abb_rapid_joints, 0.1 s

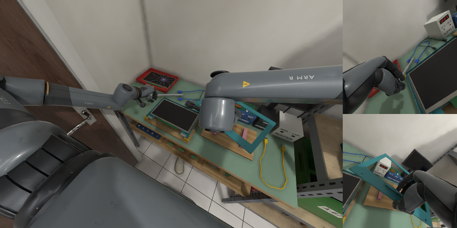R joints 109 45 -91 122 -113 95 -58, 436 -21 223, 14 -7 -99, 91 -39 16, 27, tips 18 25 124, 26 69 124, 6 69 124, -14 43 57. L joints -1 104 -38 118 -17 -17 113, 520 365 114, 29 -2 -96, -95 10 -29, 3, tips 17 -37 123, 24 -57 124, 6 -58 124, -13 -40 67. Torso joints 707. Base. Camera 118 36 605, 56 28 -78, 46 -89 0
T_ROB_R: MoveAbsJ [108.6,45.0,-90.9,121.7,-113.0,95.0,-57.7], vmax, fine, tool0;
T_ROB_R: g_MoveTo 27.2;
T_ROB_R: Set_thumb [17.7,25.2,123.6];
T_ROB_R: Set_index [25.5,68.8,124.4];
T_ROB_R: Set_middle [5.6,68.9,124.2];
T_ROB_R: Set_ring [-13.6,42.9,56.7];
T_ROB_L: MoveAbsJ [-1.3,103.7,-38.2,118.5,-16.8,-16.5,112.6], vmax, fine, tool0;
T_ROB_L: g_MoveTo 3.4;
T_ROB_L: Set_thumb [16.7,-37.2,123.3];
T_ROB_L: Set_index [24.4,-56.9,124.5];
T_ROB_L: Set_middle [5.6,-57.5,124.1];
T_ROB_L: Set_ring [-13.1,-40.1,66.5];
Set_torso [706.9];
Set_base [0.0,0.0,0.0];

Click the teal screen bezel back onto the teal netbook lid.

T_ROB_R: MoveAbsJ [107.4,36.2,-90.9,117.4,-115.7,93.8,-56.3], vmax, fine, tool0;
T_ROB_R: g_MoveTo 11.9;
T_ROB_R: Set_thumb [19.7,42.7,119.4];
T_ROB_R: Set_index [25.5,59.2,121.8];
T_ROB_R: Set_middle [4.6,60.6,121.3];
T_ROB_R: Set_ring [-13.5,42.9,56.7];
T_ROB_L: MoveAbsJ [4.5,102.9,-43.2,116.6,-7.4,-15.5,104.1], vmax, fine, tool0;
T_ROB_L: g_MoveTo 5.2;
T_ROB_L: Set_thumb [16.7,-35.8,123.7];
T_ROB_L: Set_index [24.3,-57.4,124.6];
T_ROB_L: Set_middle [5.6,-57.8,124.3];
T_ROB_L: Set_ring [-13.1,-40.1,66.8];
Set_base [0.1,0.0,0.0];
